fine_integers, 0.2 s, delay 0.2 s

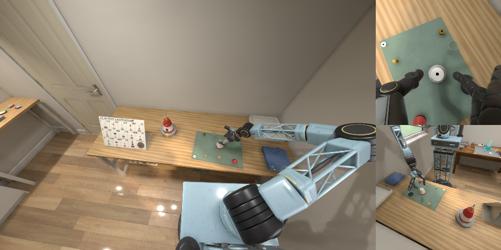R 631 -91 140, 29 37 -88, 78 -62 0, 70, tips 0 -48 176, 30 125 157, 0 46 179, -30 124 157. Camera 16 206 1090, 63 2 -78, 3 -100 0
63093,-9056,13980,-25739,-12463,-6372,7021,0,-4776,17595,3034,12480,15695,0,4575,17857,-3034,12444,15728

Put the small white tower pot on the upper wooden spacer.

63006,-9065,9185,-25737,-12460,-6375,7042,0,-4835,17596,3034,12476,15703,0,4606,17861,-3034,12470,15705
